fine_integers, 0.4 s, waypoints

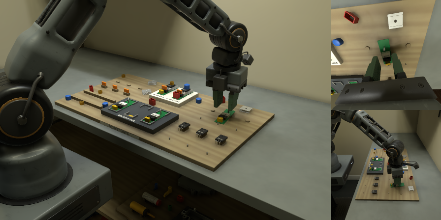R 530 -197 60, 7 1 -100, 5 -100 0, 31. Base. Camera -215 -549 426, 72 54 -43, 59 -81 -2
53048,-19717,5987,-31323,-752,-1145,3059,0,0,0

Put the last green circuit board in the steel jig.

53318,-19770,3161,-31374,-894,-1249,3059,1,0,1
